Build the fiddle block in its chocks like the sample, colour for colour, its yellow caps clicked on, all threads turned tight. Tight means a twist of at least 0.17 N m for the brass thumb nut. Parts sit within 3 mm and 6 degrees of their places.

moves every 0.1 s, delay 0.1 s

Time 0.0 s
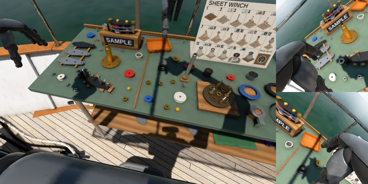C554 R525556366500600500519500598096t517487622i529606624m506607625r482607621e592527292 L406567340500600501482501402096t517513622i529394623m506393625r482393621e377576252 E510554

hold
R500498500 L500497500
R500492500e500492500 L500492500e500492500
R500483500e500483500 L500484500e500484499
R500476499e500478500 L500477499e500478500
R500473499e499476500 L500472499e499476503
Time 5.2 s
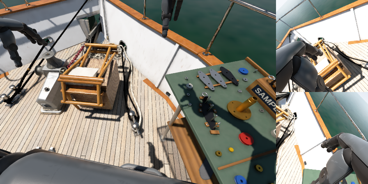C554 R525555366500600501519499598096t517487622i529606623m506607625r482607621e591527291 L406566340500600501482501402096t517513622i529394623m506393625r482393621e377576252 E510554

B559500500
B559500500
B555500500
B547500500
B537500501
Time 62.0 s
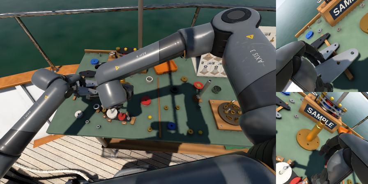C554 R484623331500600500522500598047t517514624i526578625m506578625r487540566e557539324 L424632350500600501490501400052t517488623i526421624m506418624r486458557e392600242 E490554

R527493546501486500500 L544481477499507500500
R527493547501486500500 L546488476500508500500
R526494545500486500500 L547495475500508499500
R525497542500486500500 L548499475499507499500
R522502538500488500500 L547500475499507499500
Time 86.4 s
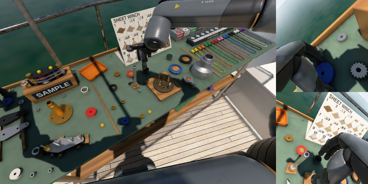C554 R505599368500600500482500598047t517514624i526578625m506578625r487540566e588526310 L316648343500600500544500410064t516493624i527413625m506412625r487460567e386586257 E490554

Lt501494500i500504500m500505500
Lm500505500
Lt500495500i500504500m500505500
Lt500496500i500504500m500505500
Lt500496500i500504500m500505500
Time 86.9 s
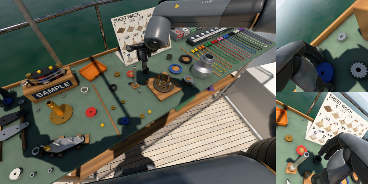C554 R505599368500600500482500598047t517514624i526578625m506578625r487540566e588526310 L316648343500600500544500410052t517487624i527418625m506419625r487460567e386586257 E490554

Lt500501500i500505500m500500499
Li500505500
Lt500497500i500501500m500502500
Lt501488499i500503499m500506499r500500498
Lt501481498i500506499m500509499r500500497
Lt501480497i499508499m500509498r500500497
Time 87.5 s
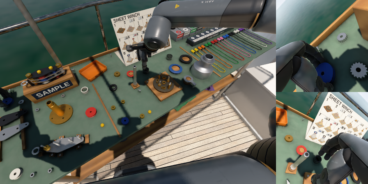C554 R505599368500600500482500598047t517514624i526578625m506578625r487540566e588526310 L316648343500600500544500410049t517486624i526421625m506420624r487460565e386586257 E490554

L500498500i499510499m500511498r500500497
L500491500r500500497
L501482500r500500497
L502470500t502481497r500500497
L504459500500501500500
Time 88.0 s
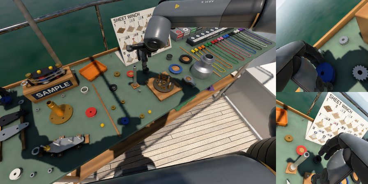C554 R505600368500600500482500598047t517514624i526578625m506578625r487540566e588526310 L317643343500600500544500410048t517486624i526422625m506421625r487460561e385586255 E490554

L509451500500502500500r500499497
L514449499500502500500
L517448500500502499500
L519449500500503499500r500499499
L525453500500504499500
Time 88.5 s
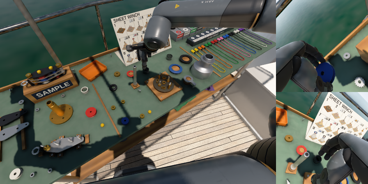C554 R505599368500600500482500598047t517514624i526578625m506578625r487540566e588526311 L323616342500600500541500409048t517486624i526422625m506421625r487459557e381583248 E490554

L533459500500505499500
L542470500500506499500
L549481499500508500500
L554492499499509499500
L555499499499509499500
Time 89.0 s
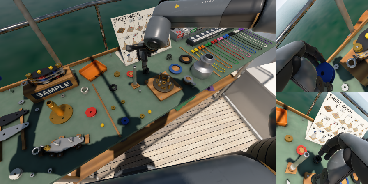C554 R505599368500600500482500598047t517514624i526578625m506578625r487540566e588526311 L343599342499600501531501405048t517486624i526422625m506421625r487458557e379583241 E490554

L556502499499508499500
L555502499500508499500
L556502499500509499500
L555502499500509499500
L555503499499509499500
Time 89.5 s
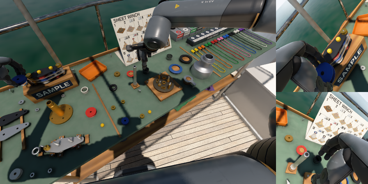C554 R505599368500600500482500598047t517514624i526578625m506578625r487540566e588526311 L375599341499600501514501401048t517486624i526422625m506421625r487458557e383590236 E490554

L554505498499508499500
L554508498500508499500
L554510498500509500500e505507500
L553511498500509500500
L553511498500508500500
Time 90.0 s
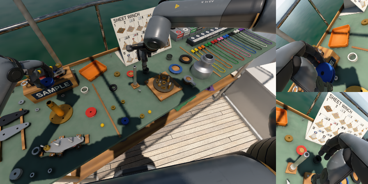C554 R505599368500600500482500598047t517514624i526578625m506578625r487540566e588526310 L401603340499600500500500400048t517486624i526422625m506421625r487458557e385594236 E490554

L553511499500508499500
L553511499499508499500
L553512498499508500500
L553511498500508500500
L553511498500508500500
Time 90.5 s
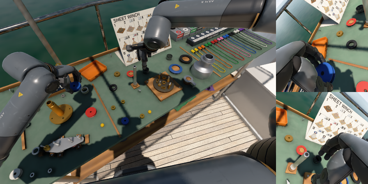C554 R505599368500600500482500598047t517514624i526578625m506578625r487540566e588526310 L430609339499600500486500401048t517486624i526422625m506421625r487458557e390598241 E490554

L554510498500509500500
L554511498500509499500
L552512498500508499500
L548514498500507500500
L543515498500507500500
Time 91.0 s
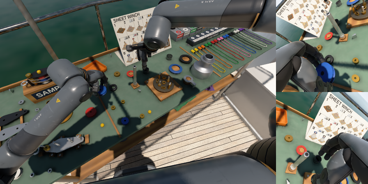C554 R505599368500600500482500598047t517514624i526578625m506578625r487540566e588526310 L458614338500600500471500404048t517486624i526422625m506421625r487458557e398602250 E490554

L531516498500505499500
L518515498500503499500
L507509499
hold
hold
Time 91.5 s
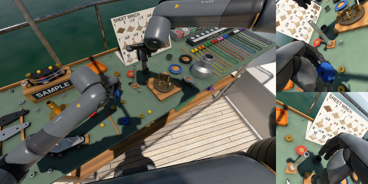C554 R505599368500600500482500598047t517514624i526578625m506578625r487540566e588526310 L470621337500600500465500406048t517486624i526422625m506421625r487458557e403605254 E490554

hold
hold
B500500507
B500500518
B500500533
R497500500 L498500499 B500500546
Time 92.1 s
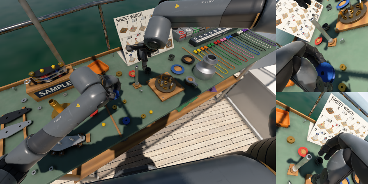C554 R505599368500600500482500598047t517514624i526578625m506578625r487540566e589526309 L470621337500600500465500406048t517486624i526422625m506421625r487458557e403605255 E490554

B500500557
B500500565
R499499499 L499500500 B500500571
B500500575
B500500578
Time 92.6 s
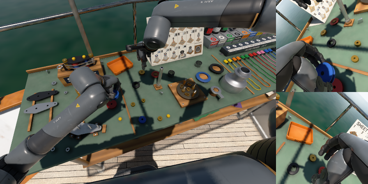C554 R504599368500600500482500598047t517514624i526578625m506578625r487540566e590526308 L470621337500600500465500406048t517486624i526422625m506421625r487458557e404605256 E490554

B500500578
R499500500 B500500574
B500500568
B500500561
B500500552
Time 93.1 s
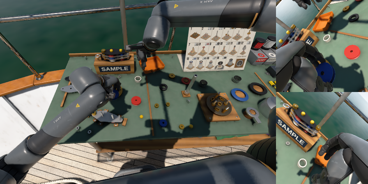C554 R504600368500600500482500598047t517514624i526578625m506578625r487540566e590526309 L470621337501600500465500406048t517486624i526422625m506421625r487458557e404605256 E490554

R502500499 B500500540
B500500526
R502500500 B500500513
R503500500 L503499500
hold
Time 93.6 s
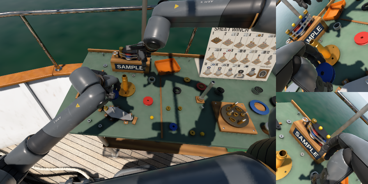C554 R505600368500600500482500598047t517514624i526578625m506578625r487540566e588526311 L470621337501600500465500406048t517486624i526422625m506421625r487458557e403605254 E490554

L501500500
hold
R499499500
hold
hold
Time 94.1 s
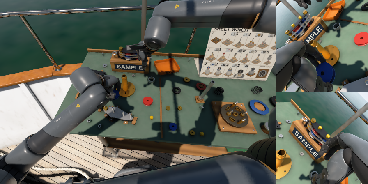C554 R505599368500600500482500598047t517514624i526578625m506578625r487540566e588526310 L470621337501600500465500406048t517486624i526422625m506421625r487458557e403605254 E490554

L500499499
L499498493
L498497485
L497501476
L497507471
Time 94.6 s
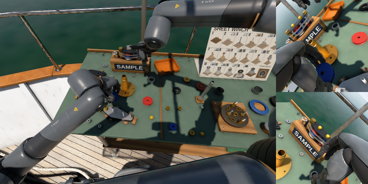C554 R505599368500600500482500598047t517514624i526578625m506578625r487540566e588526310 L470620333501600500465500406048t517486624i526422625m506421625r487458557e402606251 E490554

L498511476500501500500
L499512486
L500509494
hold
hold
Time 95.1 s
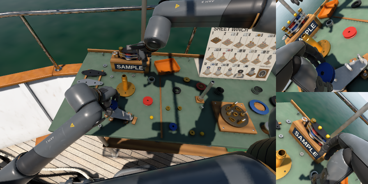C554 R505599368500600500482500598047t517514624i526578625m506578625r487540566e588526310 L469625325501600500464500407048t517486624i526422625m506421625r487458557e400607242 E490554

hold
L500505498
L500510497500500501500
L500510499
L500507502
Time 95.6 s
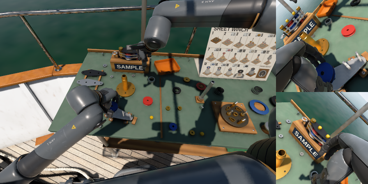C554 R505599368500600500482500598047t517514624i526578625m506578625r487540566e588526310 L469628324500600500464500407048t517486624i526422625m506421625r487458557e400607240 E490554

L500506501
L500505500
hold
L500501500
hold
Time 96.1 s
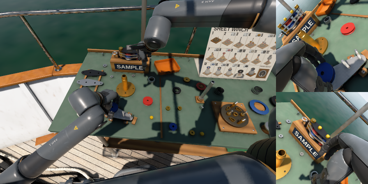C554 R505599368500600500482500598047t517514624i526578625m506578625r487540566e588526310 L469630324500600500464500407048t517486624i526422625m506421625r487458557e400608240 E490554

hold
L500506500
L500512499
L500517499
L500518499
L500516499
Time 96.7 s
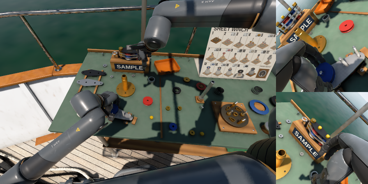C554 R505599368500600500482500598047t517514624i526578625m506578625r487540566e588526310 L469636324500600500464500407048t517486624i526422625m506421625r487458557e400608237 E490554

L500511500
L500506500
hold
L500501499
hold
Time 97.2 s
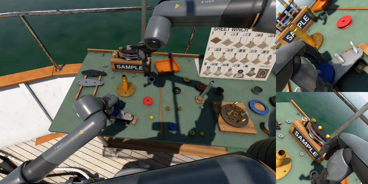C554 R505599368500600500482500598047t517514624i526578625m506578625r487540566e588526311 L469639325500600500464500407048t517486624i526422625m506421625r487458557e401609236 E490554

Lt502485498i500506499m500508498r500499500
Lt501495500i500502500m500503500r500499500
Lt500501500i500499500m500499500r500501500
Lt500501500i500499500m500499500r500501500
Lt500501500i500498500m500498500
Lt500502500i500498500m500498500
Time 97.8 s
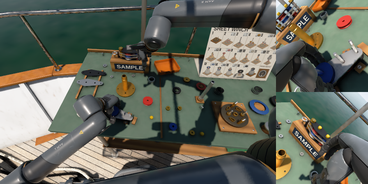C554 R505599368500600500482500598047t517514624i526578625m506578625r487540566e588526310 L469640324500600500464500407052t517488624i527420625m506419625r487458557e401609236 E490554

Lt500505500i501494500m500495500r500500502
Lt500507500i501492500m500492500r500501505
Lm500494500r500502506
Lr500501506
Lr500500505
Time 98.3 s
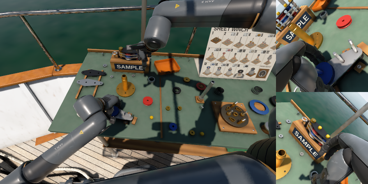C554 R505599368500600500482500598047t517514624i526578625m506578625r487540566e588526310 L469640324500600500464500407067t517495624i527411625m506411625r487460562e401609236 E490554

Lr500500503
Lr500500502
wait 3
L500498500
L500489500
L499478501
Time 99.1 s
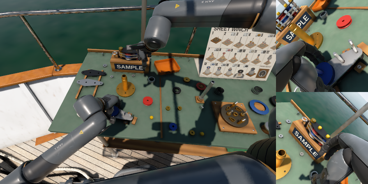C554 R505599368500600500482500598047t517514624i526578625m506578625r487540566e588526310 L469639324500600500464500407068t517496624i527411625m506411625r487460567e401609237 E490554

L491467504500498500500
L480462507500495500500
L466467511500493500500
R498500499 L455478515500491500500
R491503495 L448486517500489500500
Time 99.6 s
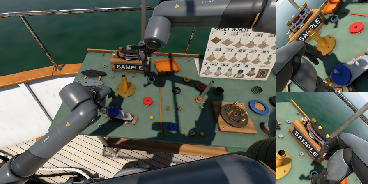C554 R505599368500600500482500598047t517514624i526578625m506578625r487540566e588526310 L461624327500600500470500405068t517496624i527411625m506411625r487460567e397605239 E490554

R481506490 L446492517500488500500
R470511484 L445494517500488500500
R461514479 L445494517501489500500
R456515476 L445494517501489500500
R453516475 L445494517500489501500
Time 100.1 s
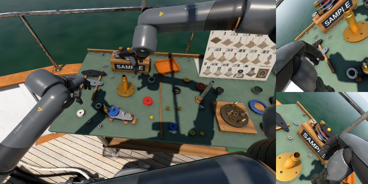C554 R493604362500600500482500598047t517514624i526578625m506578625r487540566e579527316 L432619336500600500490500400068t517496624i527411625m506411625r487460567e391600236 E490554

R453517475 L447493517500489501500
R454518475500501500500 L447494517501488500500
R455519475 L448497516501489500500
R455520475 L453501514500490501500
R455520475 L467507510500493501500
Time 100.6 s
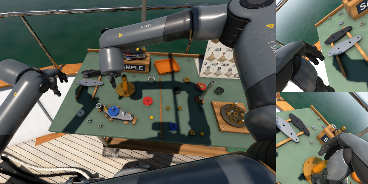C554 R468613348500600500483500599047t517514624i526578625m506578625r487540566e556533323 L403617345501600500511500401068t517496624i527411625m506411625r487460567e387596237 E490554

R455521475 L482512505
R456521476 L494509502501499501500
R457521476 L499504500
R456521475
R456521475
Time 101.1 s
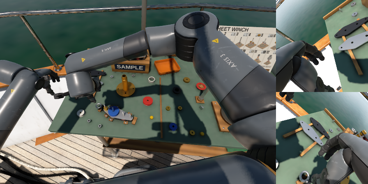C554 R444624335500600500483500599047t517514624i526578625m506578625r487540566e530542321 L394621348499600500517500402068t517496624i527411625m506411625r487460567e387596238 E490554

R458522477
R464523480
R477522487e477523484
R489519494e491523491
R497511499500501501500e498515496
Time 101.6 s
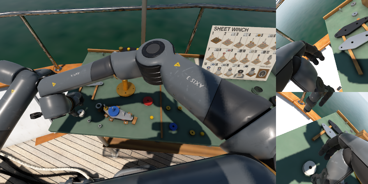C554 R424636325501600500483500599047t517514624i526578625m506578625r487540566e510554311 L394621348499600500517500402068t517496624i527411625m506411625r487460567e388596238 E490554

L501499500
hold
hold
R499505501
R499510503e501511498
